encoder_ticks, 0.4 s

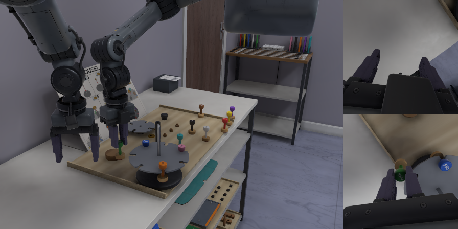R joints 71 3 -108 78 -67 -15 15, 410 21 954, 0 0 -100, -50 -87 0, 22. L joints 87 36 -122 103 -58 -9 88, 427 209 1001, 0 0 -100, -92 -40 -1, 82. Torso joints 629. Base. Camera -46 820 1420, 31 -87 -38, -94 -34 0
2855,2086,818,2934,1283,1882,2216,22,3040,2462,664,3216,1391,1940,3049,82,629,0,0,2048

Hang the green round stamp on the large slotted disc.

2838,2082,808,2929,1299,1868,2213,1,3040,2463,664,3217,1391,1940,3049,82,629,0,0,2048
